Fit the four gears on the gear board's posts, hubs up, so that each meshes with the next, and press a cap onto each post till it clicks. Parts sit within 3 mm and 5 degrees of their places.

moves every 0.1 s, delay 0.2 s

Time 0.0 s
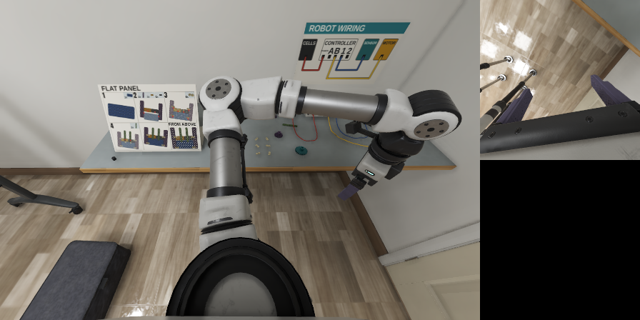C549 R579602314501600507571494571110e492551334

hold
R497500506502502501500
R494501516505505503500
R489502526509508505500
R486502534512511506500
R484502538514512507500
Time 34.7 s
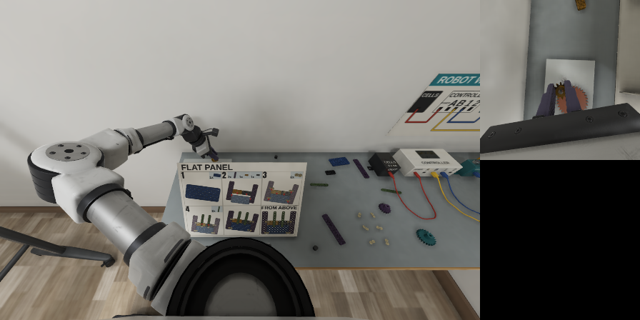C549 R472650383543590511525500403018e425561296

R449500494500506501500
R455501495500505500500
R472504497500503500500
R491508499500502500500
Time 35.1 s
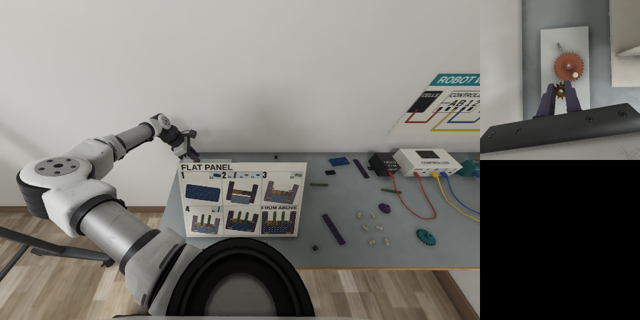C549 R451650380543590508517500402018e422566291

R501507500
hold
hold
hold
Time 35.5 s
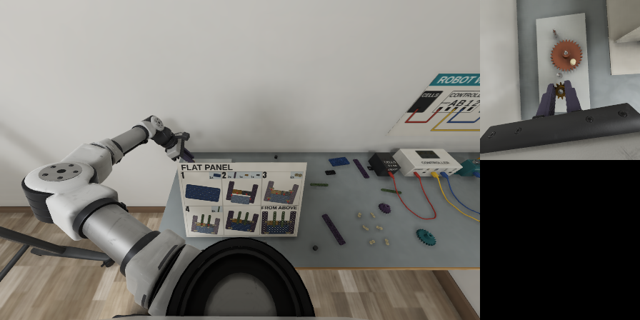C549 R447653380544590507515500401018e421569290

R506500502
R513501504500499500500
R517502505
R516503504500499500500
R513502503500499500500
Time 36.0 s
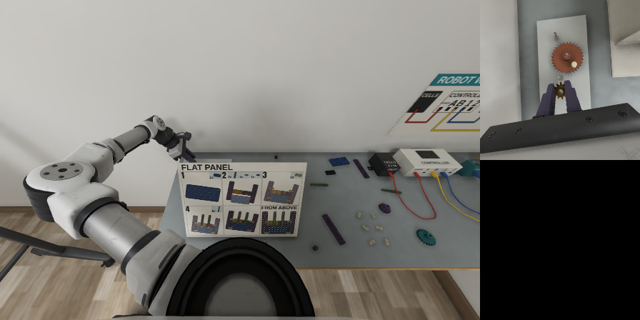C549 R449653381544590507515500401018e421569291

R509502502
R504504501
R501506500
R500508500
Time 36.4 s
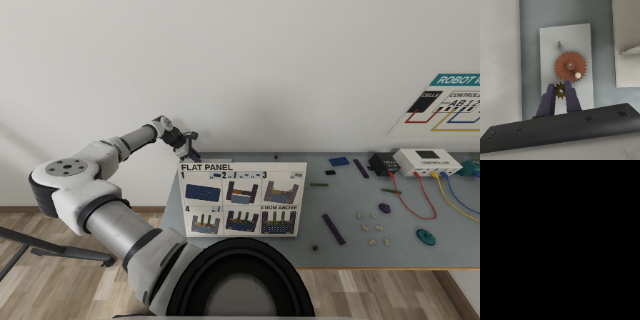C549 R454654382544590507517500401018e422569293

R500508500
R500509500
R500508500
hold
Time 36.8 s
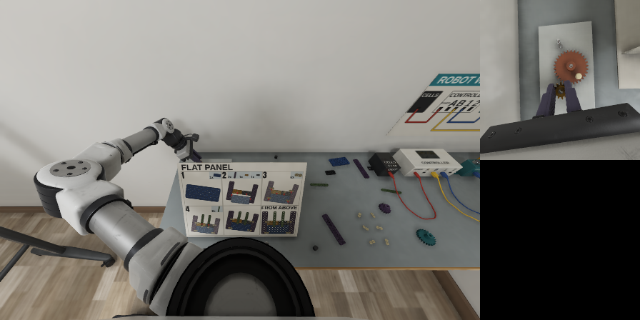C549 R455657382544590507517500401018e422571293

hold
R501504500
R502503500
R502502499
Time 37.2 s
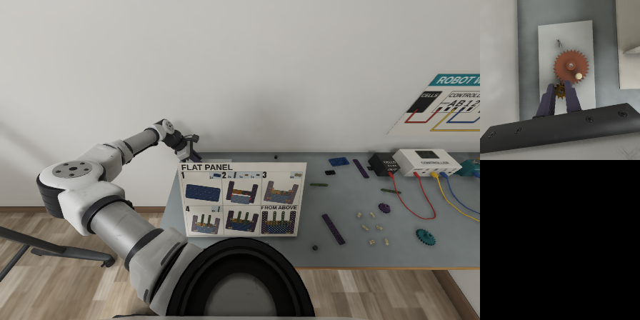C549 R455657382544589507517500401018e422571294

hold
hold
R500500500
hold
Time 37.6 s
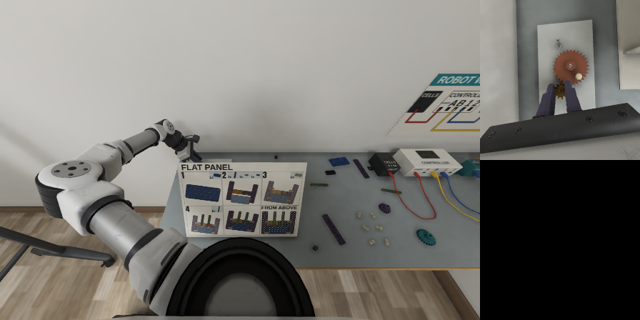C549 R455658382543590507517500401018e422571293

hold
R500502501
R500505501
R500508500
R500509500
R500509500
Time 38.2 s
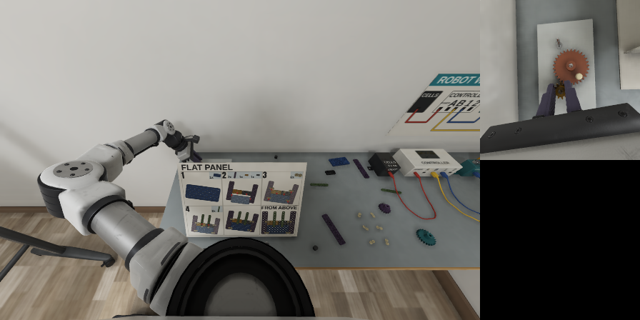C549 R455659382544590507517500401018e422572294

R500507500
R500504500
R500502500
hold
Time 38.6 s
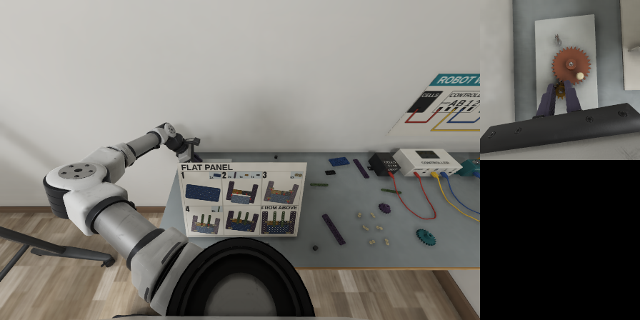C549 R455662382544590507517500401018e423574294

hold
hold
R500503500
R500505500500500500510
R500504500500500500509
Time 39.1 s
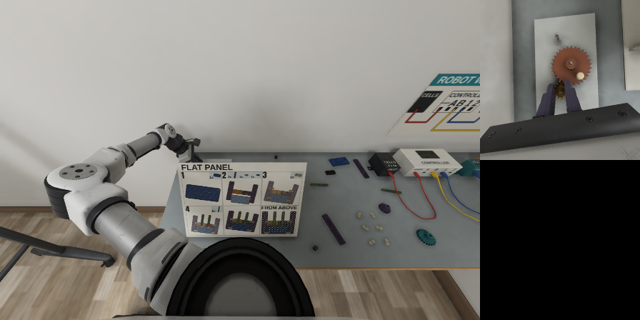C549 R455662382544590507517500401018e423574294

hold
hold
hold
hold
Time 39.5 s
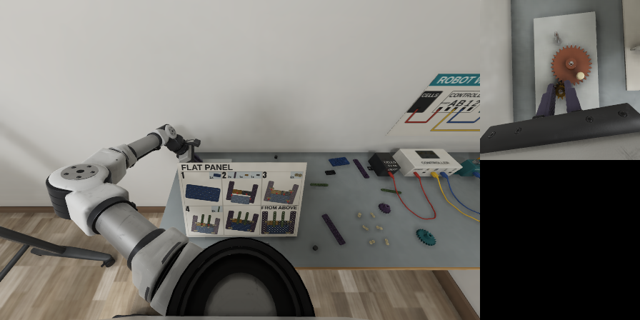C549 R455663382544590507517500401023e423575294

R500500500
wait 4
R500486500500500500515e500487498
R502472500
R510460499500499500500
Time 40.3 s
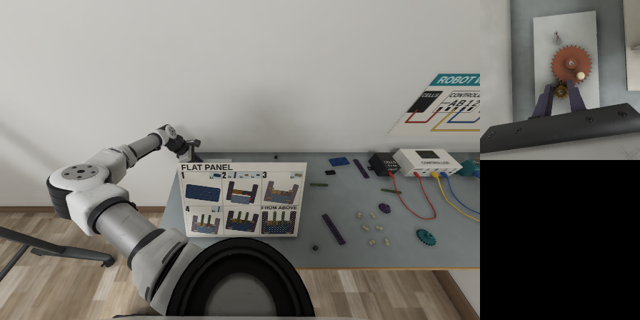C549 R455664382544590507517500401027e423575294

R522459497500498499500
R536460495501497499500
R545465493501496498500
R549467492501496498500
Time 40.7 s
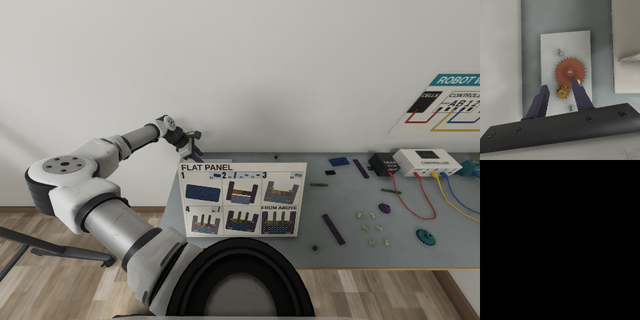C549 R459650381544590508518500402042e422565292

R549468493501496498500
R550468493501496498500
R550469493500496497500e507482500
R551470492500496498500e503493500
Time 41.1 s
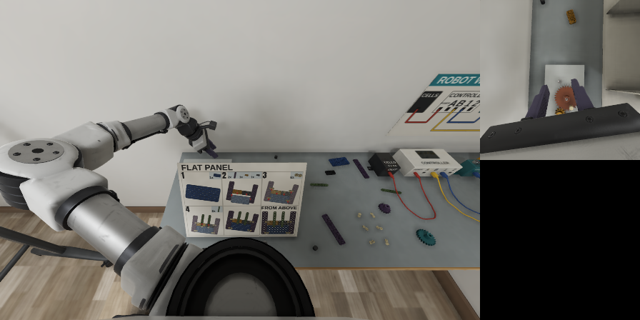C549 R478636378545589512524502403042e424553290

R551471491501495498500e501499501
R552473490501495498500e501503504
R552475489501496497500e503504508
R553478489501496497500e505503511
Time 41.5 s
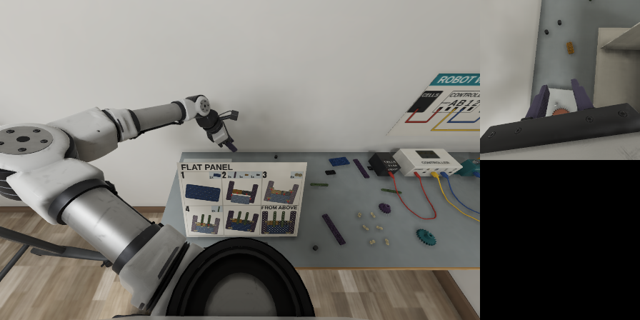C549 R498624375546587516530502405042e426548290

R554480488501495498500e508502515
R555484486501495498500e511501518
R555486485501494497500e513502520
R555489484502494497500e515503522
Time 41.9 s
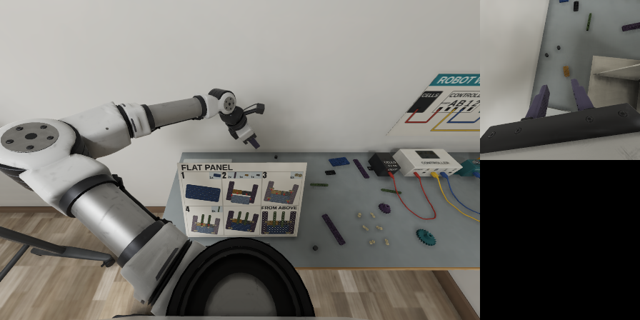C549 R520614370548586520536502407042e428549294

R556490483502494497500e520501525
R556493482501494498500e524501528
R556495482501494498500e528500530
R555498481501495497500e533498530
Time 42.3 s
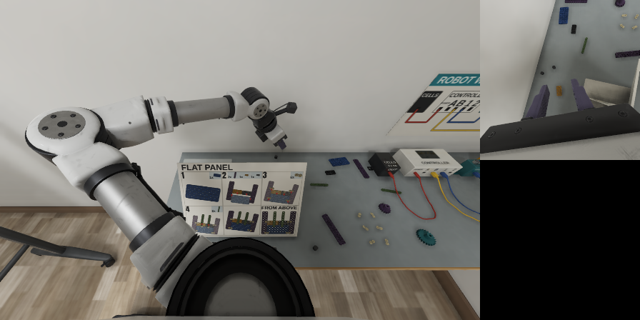C549 R542609363549583526543503410042e435549303

R555500480502495497500e535505532
R555503479502494497500e539505532
R555505479502494497500e545503531
R554508479501494497500
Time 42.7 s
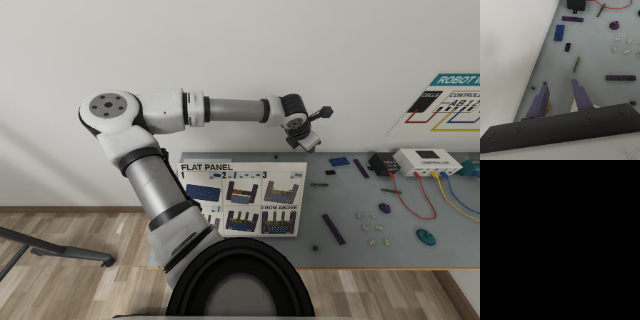C549 R564608355549581531550502413042e448549316

R553510478501495498500
R552512477501496498500
R552513476501496498500
R551516476501496498500
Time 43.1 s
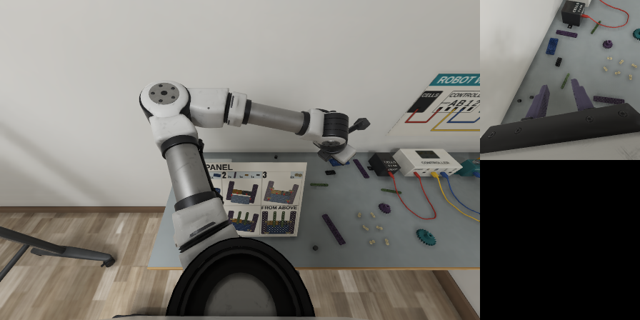C549 R586611346549579536557502418042e467550328

R550518476501497499500
R548521475501498499500
R547523475501497499500e560515505
R547524475501497498500e559516501
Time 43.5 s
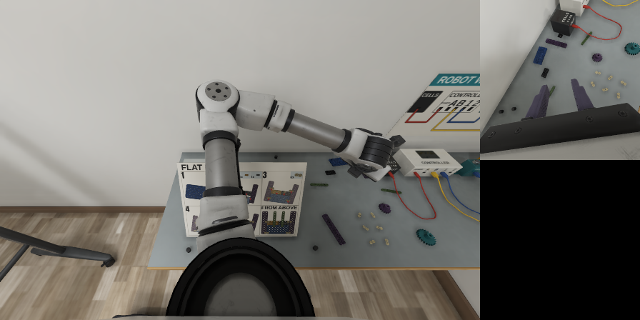C549 R607617336549578539561502421042e491554335

R548523475501497498500
R547523475501497498500
R547524475501497499500e558517488
R547524475501498499500e557513483
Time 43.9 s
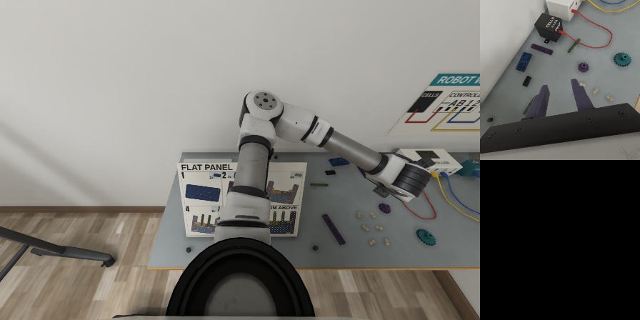C549 R626627326549577542564501423042e516561336

R547523475501498498500e554514480
R547524475501497498500
R547524475
R547524475500498499500
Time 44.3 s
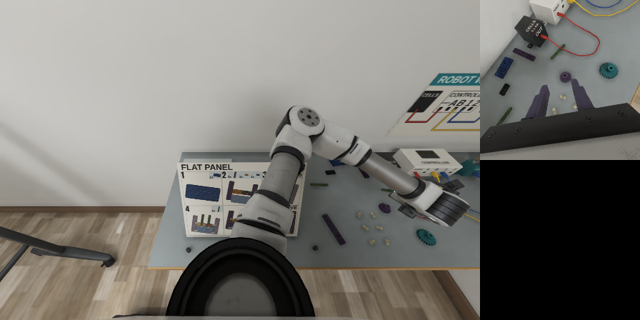C549 R645637316548575545567501426042e539567330

R547523475500497498500
R547523475501497498500
R545524477501497498500
R535525484
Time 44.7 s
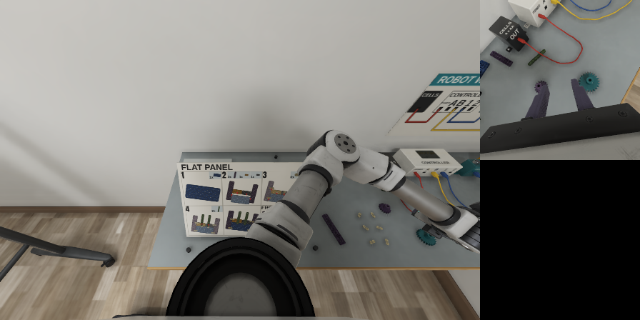C549 R664647305548574547570500428042e558577318

R523525492
R513525501
R507523505
R503514504
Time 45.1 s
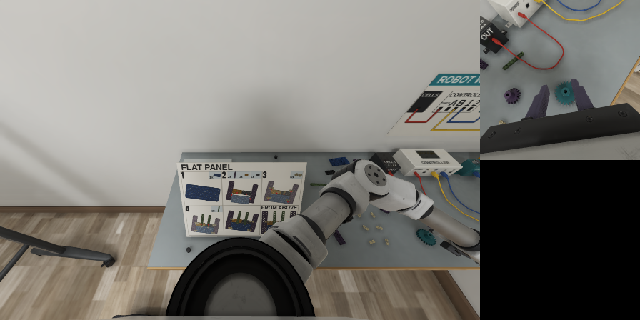C549 R678657298547573549572500431042e571586304

hold
hold
hold
R500500501
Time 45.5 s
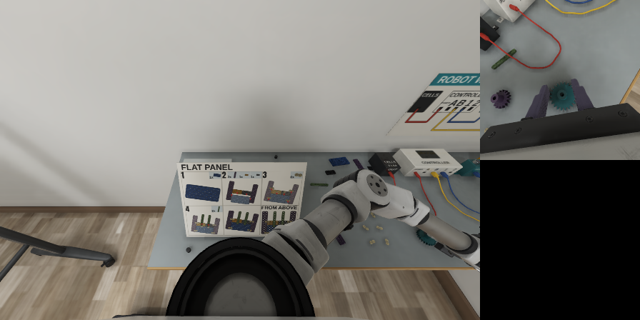C549 R680663299547573549572500430042e572590302

hold
R500501500e503497498
R499507499
R497512497500500500460
R497513497500500500460
R499508498500500500460
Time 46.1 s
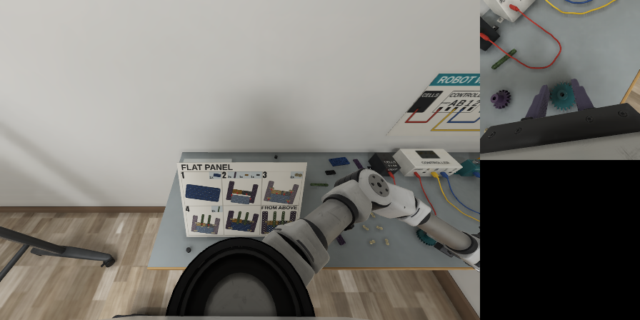C549 R680664299548573549572500430042e573589302

R500504500
R499502500500500500465
hold
hold
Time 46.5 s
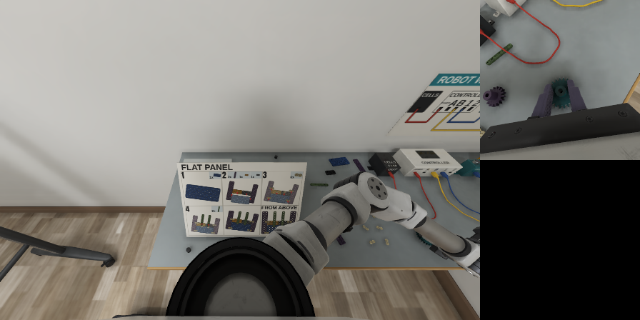C549 R679668298547573549572500430021e573592301

hold
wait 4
R500488500
R499474500
R491461504
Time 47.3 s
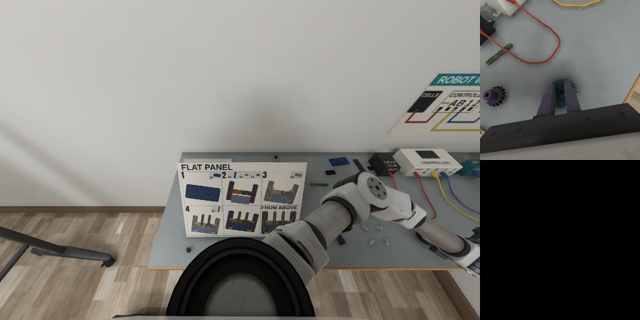C549 R679667298547573549572500430017e572591301

R480458507
R469460513500501500500
R462463515
R458465517500501500500e462470534
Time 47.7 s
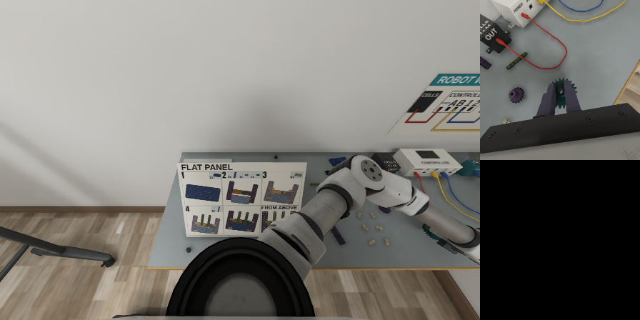C549 R674653300548573549572500430017e569584307

R457465516500501501500
R457465516500501501500
R457465516500501501500
R457465517
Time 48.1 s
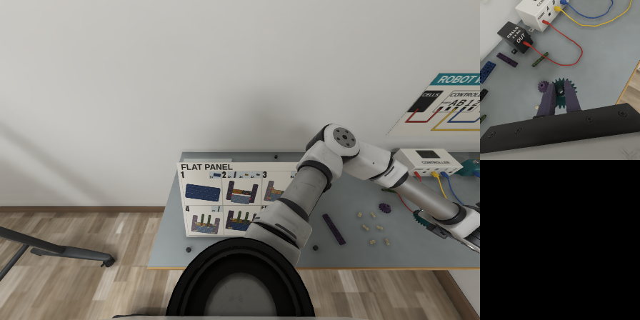C549 R657638306549573548570500429017e554572321

R457465516500501500500
R456467516500502500500e452472515
R455468517
R455469518500501501500
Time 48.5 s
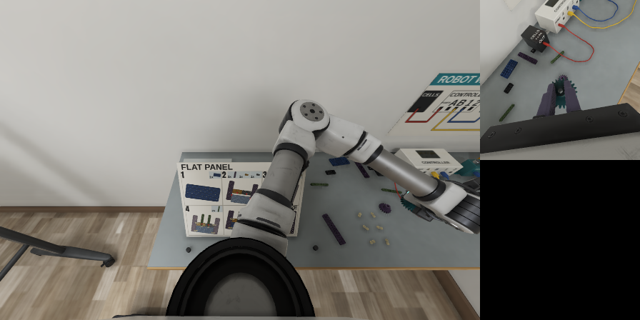C549 R640624313550573547569500427017e537562330

R454471518500501501500
R453474518
R451476518500501500500
R450478518499502500500e435503502
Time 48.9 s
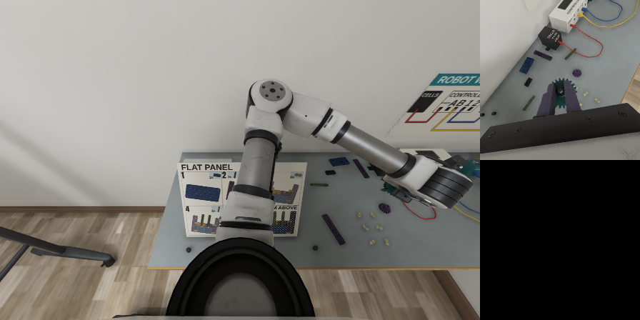C549 R622612320551573546567500426017e516552334

R450479519499502500500e434509499
R449481520500502500500
R449483519500502501500
R448486519500502501500
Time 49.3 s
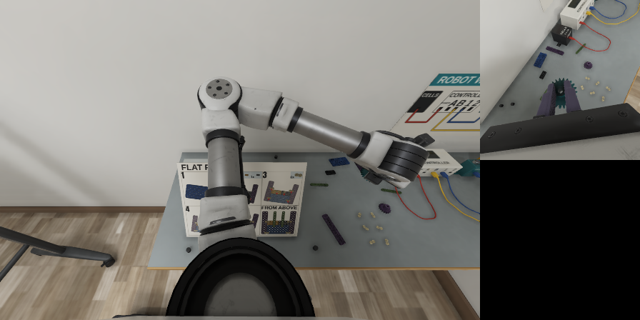C549 R602603328552573545566499425017e491551334

R448488519500502500500
R447490520500502500500
R447491519499502500500
R447493519499502500500
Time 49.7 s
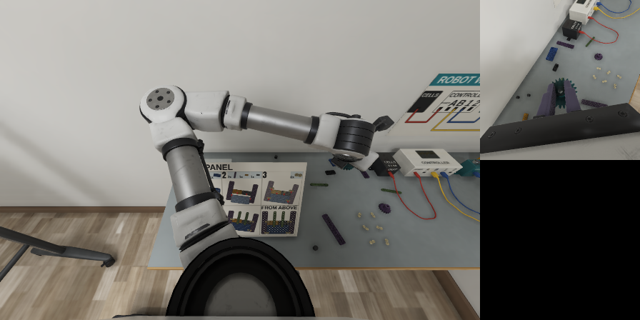C549 R581597335553573543563500423017e464552327

R447495519500502500500
R446496519500502500500
R446496519500502500500
R447495520500502500500
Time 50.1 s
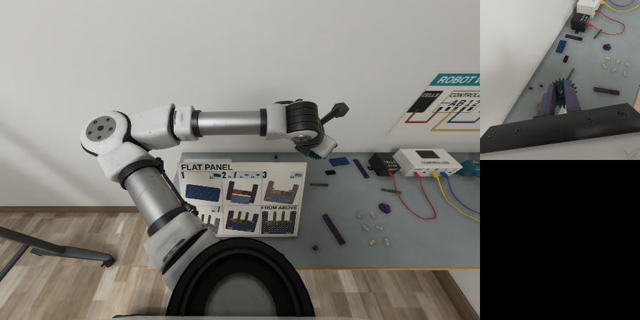C549 R560594343554573542561500421017e440558313

R447495520499503500500
R447495519
R447495519500502501500
R447497518500502501500
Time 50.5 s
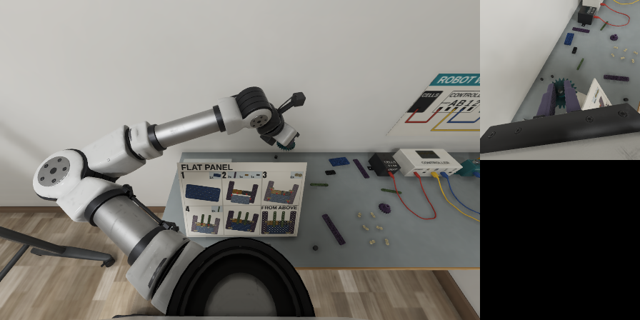C549 R538592352556573540558499419017e424567296

R446500518500503500500
R446503518
R446506517500502500500
R447511515500502501500
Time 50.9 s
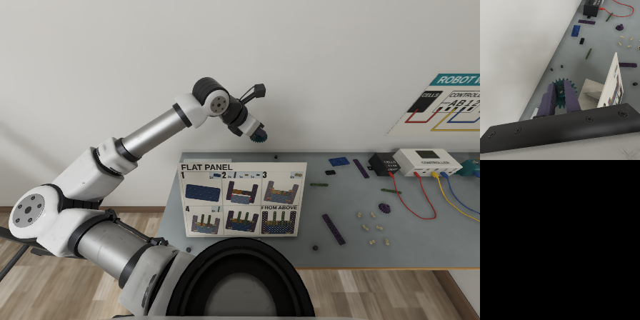C549 R516591359557573538556500417017e417575283

R447515514
R448518514
R449521513500500500500
R450526511
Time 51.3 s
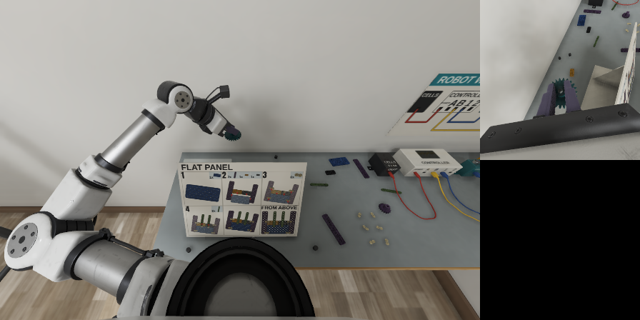C549 R495596366558573537554500416017e414584274

R451529509
R453531508
R455533507
R455535507
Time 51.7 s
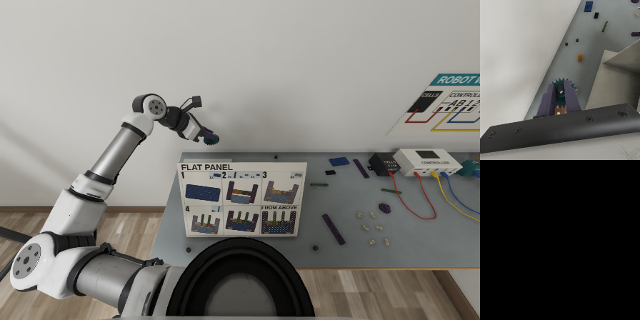C549 R475607370558573537554500416017e413592268

R455536506
R456536506
R457536506
R462540506
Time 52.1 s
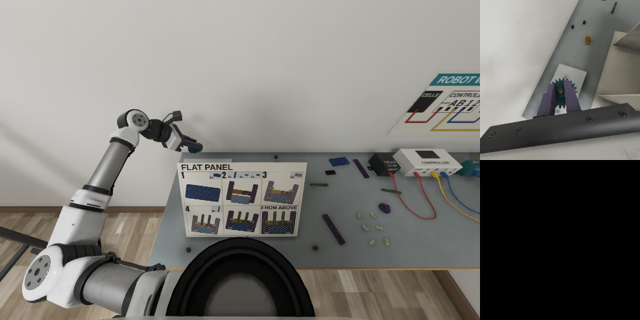C549 R457621373558573537554500416017e414600264

R470545504
R482549502
R493548502
R504538504
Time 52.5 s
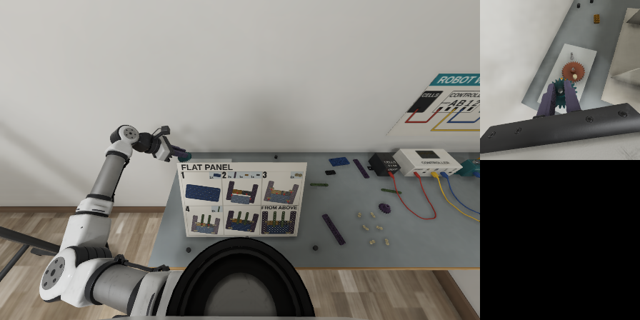C549 R443638375558573537554500416017e416606264

R509525506
R507512504
R503504502
hold
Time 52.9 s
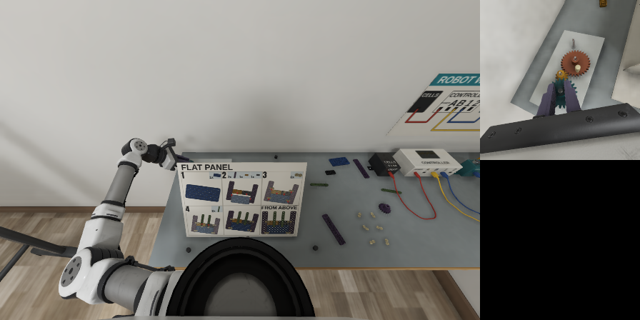C549 R444652377558573537554500416017e419613265

R500499500
hold
R500500501
R501500502
R502501503
R501504502
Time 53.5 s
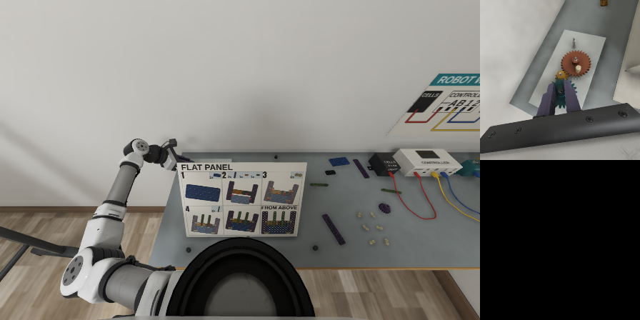C549 R444652377557573537554500416017e419613265

R500507501
R500508500
R500508500
R500509500
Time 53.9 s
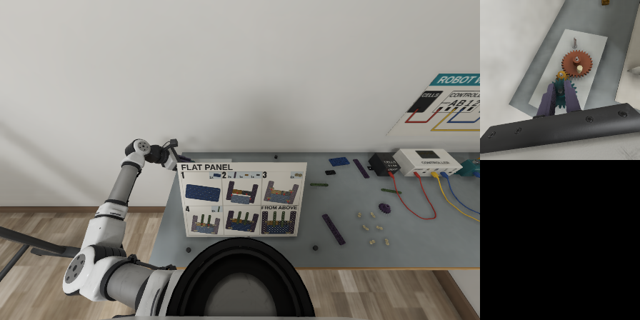C549 R445653378557573537554500416017e420614266

R500507500
hold
hold
R501502500
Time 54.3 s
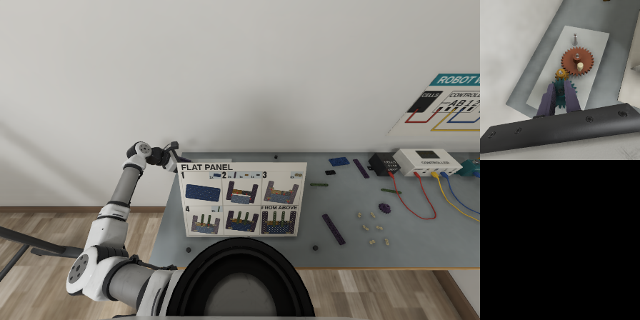C549 R445656378558573537554500416017e420615266

R502502499
hold
R502502499
R501502500
R500502500
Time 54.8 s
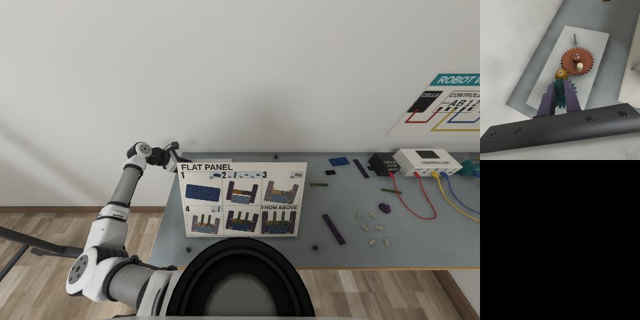C549 R445656378557573537554500416017e420615266

hold
hold
R500502500
R500504500
R500507500
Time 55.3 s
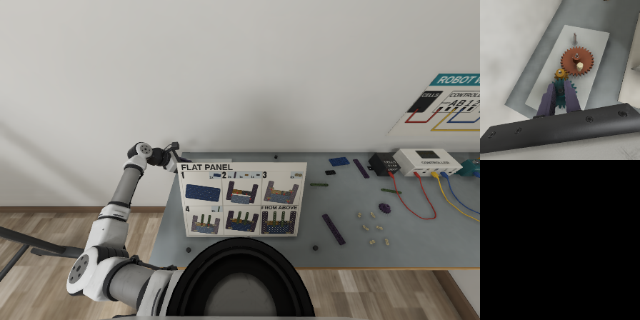C549 R445657378557573537554500416017e420615266

R500508500
R500508500
R500507500
hold
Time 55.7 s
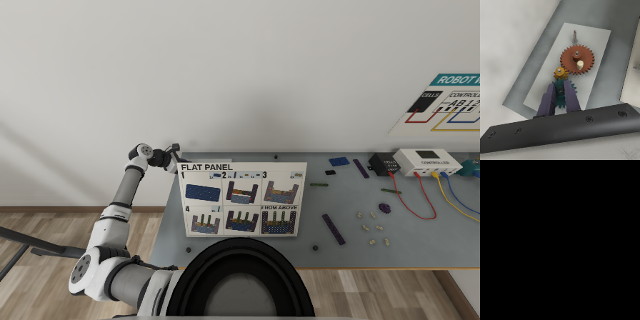C549 R445660378558573537554500416017e421617266

R500502500
hold
hold
R500502500
R500505500500501500510
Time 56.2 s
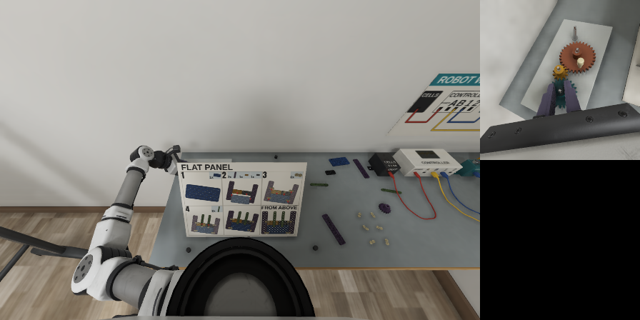C549 R445661378557573537554500416017e421617266

hold
R500502500500500500500
hold
hold
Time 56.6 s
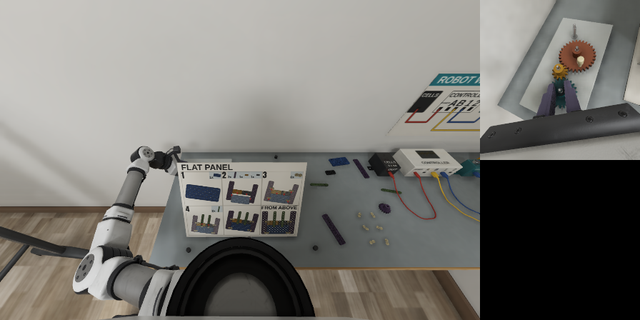C549 R445662378558573536553500415021e422618266

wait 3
R500486500500500500515
R502472500
R510461499500501500500
R521458499500502500500
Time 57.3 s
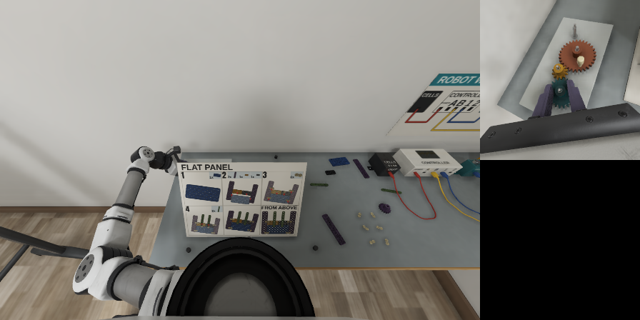C549 R445661378558573536554500416027e421617266

R534459499500503500500
R542463499500504500500
R547466498500504500500
R547466498500504499500
